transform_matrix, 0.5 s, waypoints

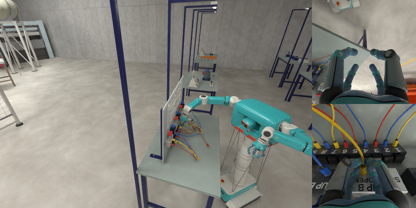R 596 -412 208, 18 -17 -97, 98 4 17, 13, tips 0 -11 123, 7 0 123, 0 15 122, -20 0 122. L 378 267 319, 20 -5 -98, -54 83 -15, 44, tips 0 28 123, 29 0 123, 0 -29 123, -29 0 123. Base. Camera 1360 758 1230, -32 -81 -48, -92 38 -2
right matrix: -0.011 0.984 0.175 0.596 0.985 0.041 -0.169 -0.412 -0.173 0.171 -0.970 0.208; gripper: 0.013; thumb: 0.000 -0.011 0.123; index: 0.007 0.000 0.123; middle: 0.000 0.015 0.122; ring: -0.020 0.000 0.122
left matrix: -0.815 -0.543 0.200 0.378 -0.562 0.826 -0.049 0.267 -0.138 -0.153 -0.979 0.319; gripper: 0.044; thumb: 0.000 0.028 0.123; index: 0.029 0.000 0.123; middle: 0.000 -0.029 0.123; ring: -0.029 0.000 0.123
base: 0.000 0.000 0.000

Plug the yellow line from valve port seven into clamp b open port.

right matrix: -0.023 0.983 0.184 0.605 0.985 0.054 -0.166 -0.421 -0.173 0.177 -0.969 0.205; gripper: 0.000; thumb: 0.000 0.013 0.104; index: -0.026 0.000 0.092; middle: 0.000 -0.018 0.096; ring: 0.014 0.000 0.098
left matrix: -0.815 -0.543 0.200 0.378 -0.562 0.826 -0.049 0.267 -0.139 -0.153 -0.978 0.319; gripper: 0.045; thumb: 0.000 0.029 0.123
